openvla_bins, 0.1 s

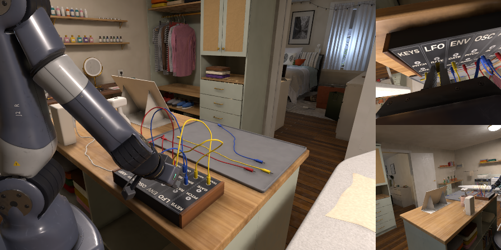R -41 169 675, 36 50 79, -84 -19 51, 11. Base. Camera 470, -1 -94 -34

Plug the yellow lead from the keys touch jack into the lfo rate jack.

128 126 127 128 128 128 0 128 128 128
